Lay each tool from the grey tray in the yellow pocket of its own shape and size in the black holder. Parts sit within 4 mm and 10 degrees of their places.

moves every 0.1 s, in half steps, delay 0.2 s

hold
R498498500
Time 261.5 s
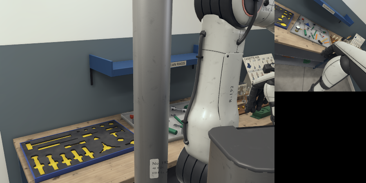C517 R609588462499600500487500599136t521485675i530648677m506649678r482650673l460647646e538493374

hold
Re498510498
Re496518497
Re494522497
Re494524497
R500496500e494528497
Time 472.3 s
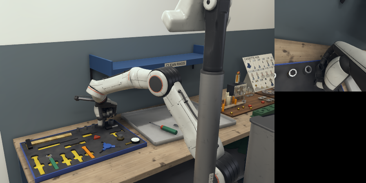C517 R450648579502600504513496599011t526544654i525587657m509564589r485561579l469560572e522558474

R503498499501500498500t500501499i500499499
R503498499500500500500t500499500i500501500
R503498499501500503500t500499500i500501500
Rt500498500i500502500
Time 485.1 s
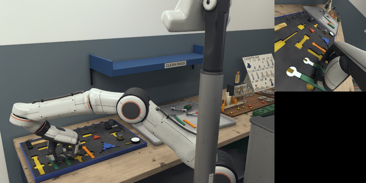C517 R422649490503600502586496551004t524548654i526583656m509564589r486560580l469559573e495571448

R522472496502486501500i499506500m500498510r500498505l501496505
R538470492502476501500m500498510r500496506l501498507
R548474489502468501500m499500508r500498508
R556478484504464502500m499501506l500500503
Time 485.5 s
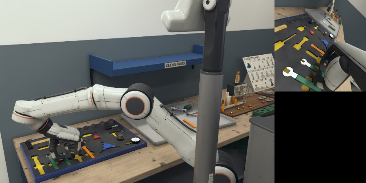C517 R425645490503600502582496557011t524543654i525590657m509562597r486558584l469556577e498567447

R557480485504464500500m500500503r500501505l500500502
R557482486503464499500m500500502r500500503l500500502
R558482487502462501500m500500502l501500502
R558482487504462502500r500500501l501500502
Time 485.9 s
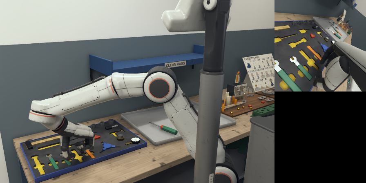C517 R437641487501600505564496577012t524542654i524591657m509561604r486557592l469556581e515551441

R558482487504464502500
R556484488502464501500l500499502
R555486490502466501500
R546498490502472501500
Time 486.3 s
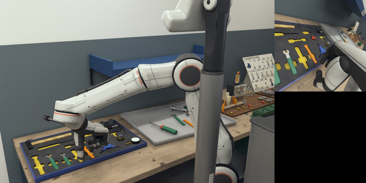C517 R447638485498600507542495590012t524542654i524591657m509561605r486557593l470556584e536541437

R533508492502480501500
R518512496500490500500
R509508500500496500500
R504504502
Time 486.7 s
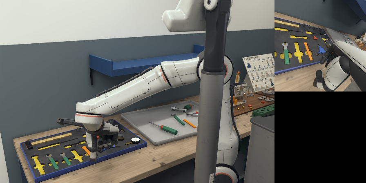C517 R457638483495600507522494597012t524542654i524591657m509561605r486557594l469555585e553537435

hold
hold
hold
B501496500
B502485500
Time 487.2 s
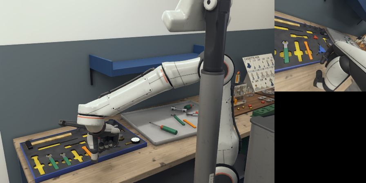C517 R458639483495600507520494598012t524542654i524591657m509561605r486557594l469555585e554537435

B504469501
B506456501
B508448501
B508446501
